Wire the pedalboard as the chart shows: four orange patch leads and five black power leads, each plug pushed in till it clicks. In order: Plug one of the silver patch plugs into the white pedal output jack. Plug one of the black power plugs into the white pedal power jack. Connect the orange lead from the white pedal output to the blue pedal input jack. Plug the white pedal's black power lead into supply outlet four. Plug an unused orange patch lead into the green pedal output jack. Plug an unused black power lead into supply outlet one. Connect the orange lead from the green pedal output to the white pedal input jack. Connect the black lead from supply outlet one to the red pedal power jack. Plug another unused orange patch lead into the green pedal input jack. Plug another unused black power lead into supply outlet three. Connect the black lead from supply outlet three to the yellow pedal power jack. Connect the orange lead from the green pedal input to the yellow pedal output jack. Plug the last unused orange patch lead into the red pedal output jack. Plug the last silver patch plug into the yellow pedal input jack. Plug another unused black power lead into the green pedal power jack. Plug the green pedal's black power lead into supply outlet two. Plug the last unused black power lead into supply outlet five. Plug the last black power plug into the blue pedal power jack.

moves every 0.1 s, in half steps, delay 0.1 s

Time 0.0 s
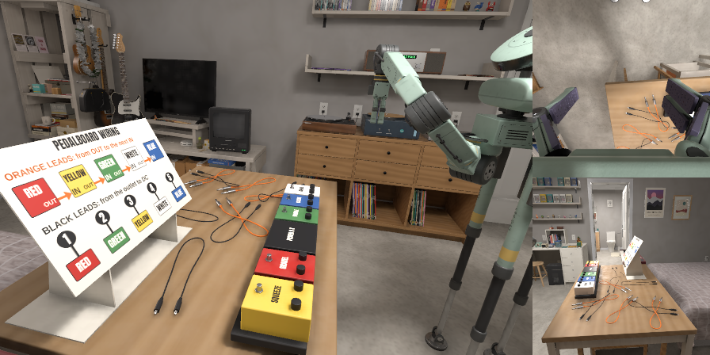C519 R610540545500600500471500404120e616522466

hold
R500494500
R500482500e500482500
R500466500e500464500
R500452500e500454500
R500448500e501454503
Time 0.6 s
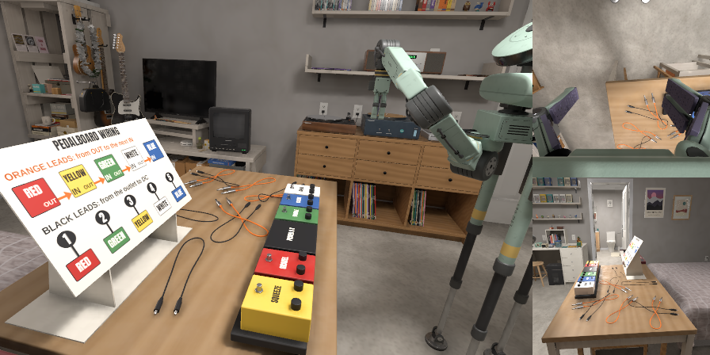C519 R610534545500600500471500404120e617518466

R500452500e501456503
R500458500e500458500
R500458500e500458500
R500468500e499462497
R500482500e498474495
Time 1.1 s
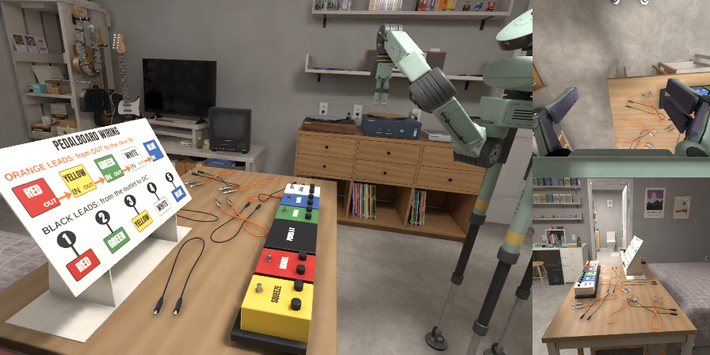C519 R609522545500600500471500404120e617506466

hold
hold
hold
hold
hold
R502500501
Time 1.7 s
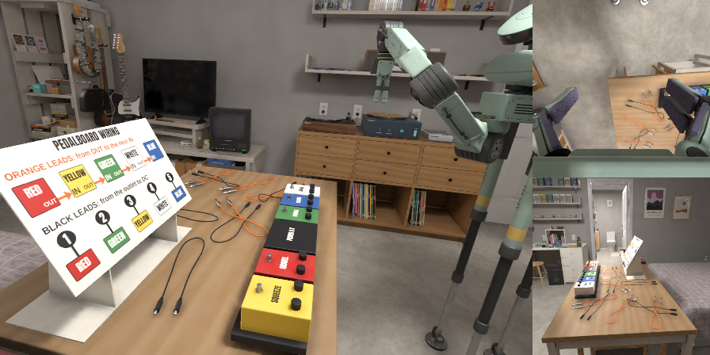C519 R609521545500600500471500404120e616503466

R504502502502502496500
R510504507505502494500e500504496
R515506511507504490500e503502493
R522508515510506487500e502504490
R529508518513506482500e499510488
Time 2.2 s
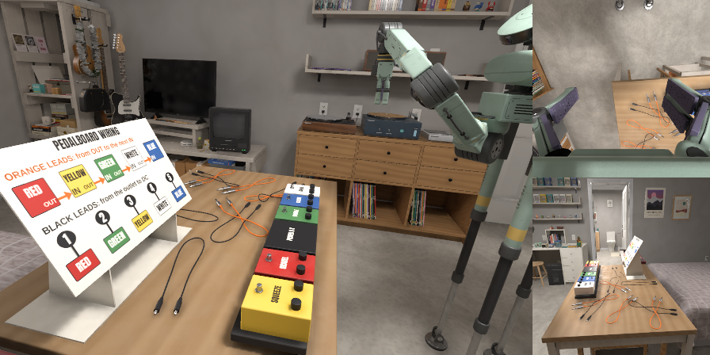C519 R612522546505600504469505405120e617503465

R536508522517506477500e500510487
R542506524519506474500e501512483
R549502527523506469500e502514481
R556496531526506464500e501516478
R558486532529504461500e502518477
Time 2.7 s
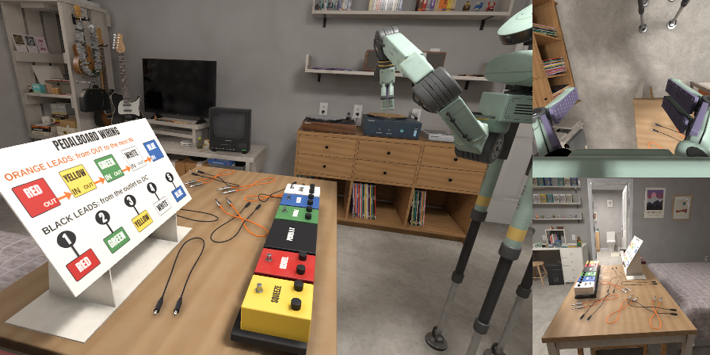C519 R623523553529594520468529410120e617506461

R560474533533502458500e504520473
R561462535536500453500e505522471
R555448537537496449500e506524469
R547434536539490445500e506528468
R534422531538486443500e509528467
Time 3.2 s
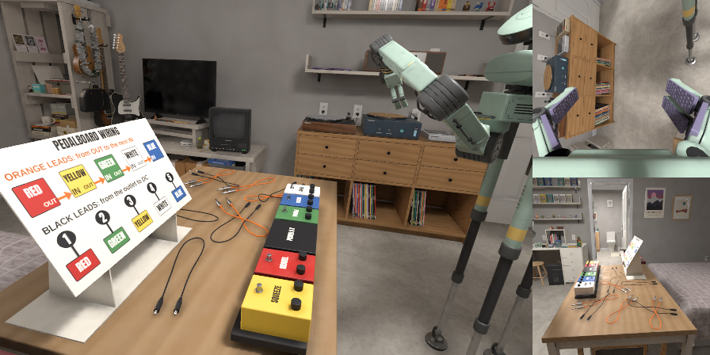C519 R639514562561565545488565425120e618510454

R519408531541482437500e510530465
R498400528540476435500e511534463
R474396523537470431500e513534462
R446398517533466429500e516534461
R421406509530462428500e518534462
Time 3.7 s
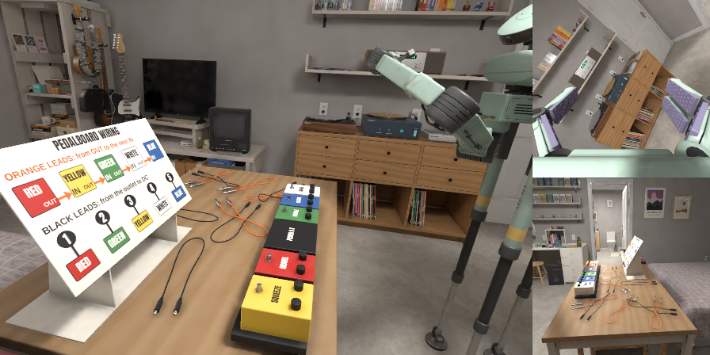C519 R639489570569505572544577453120e621517445

R395420502525458423500e521536461
R376440497518456420500e520540463
R365468496509454420500e515544467
R371498501502458421500e509542476
R398526514492466428500e499538488
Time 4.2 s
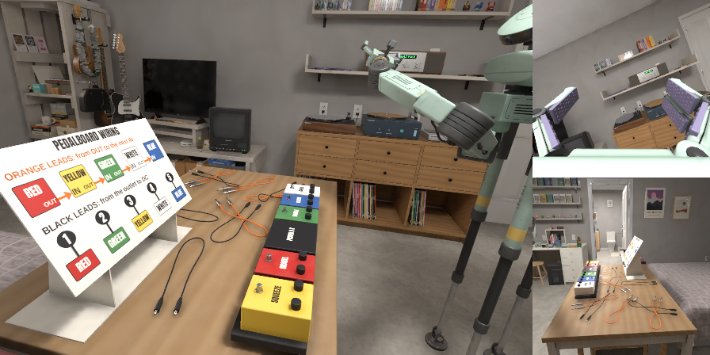C519 R609473570522459588595531491120e626526436

R421548527483472437500e487540499
R426564531479472441500e481534509
R415578531473470445500e478524514
R400598526465468444500e475518519
R384604512464466445500e474514523
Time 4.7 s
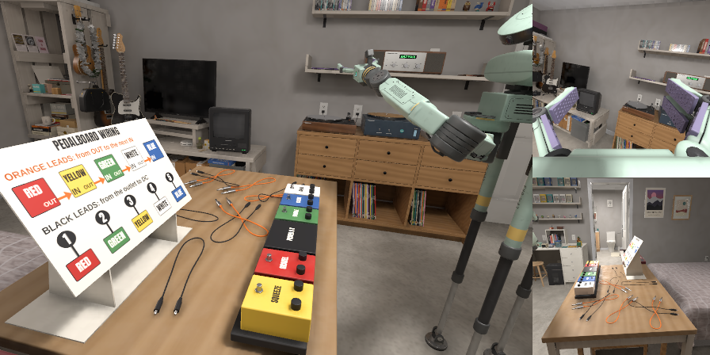C519 R586489577477476594596478518120e623534436

R389614501460468448500e476508524
R403622490458470449500e477502525
R421626480457472451500e480498524
R434626471456474453500e478498527
R440626458453474454500e478498527
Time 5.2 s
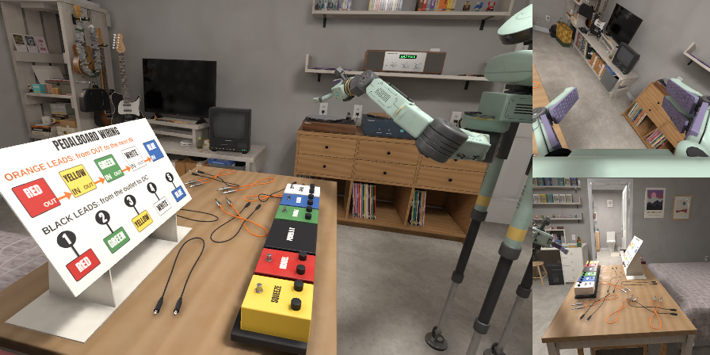C519 R561520575452526584569452554120e617537443

R440620443453474454500e482492525
R441612428454474456500e484488525
R443602415456474457500e486484524
R451590411457474460500e490478522
R462578407461474462500e489478524
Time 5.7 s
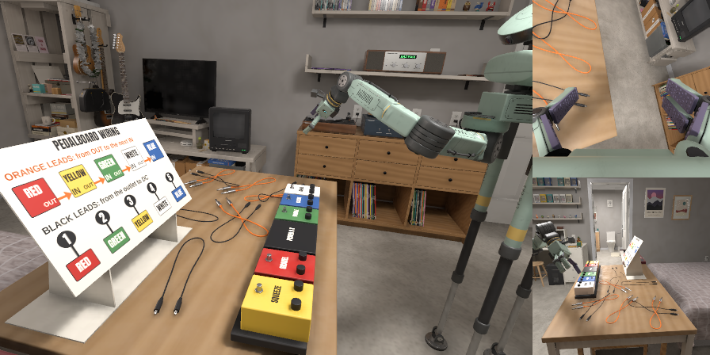C519 R545550557457573553534458584120e612536449

R475566407462476462500e490482522
R484554411465478466500e490486522
R493540421471482468500e491488520
R501532428472484469500e491488520
R506522436475486473500e491488520
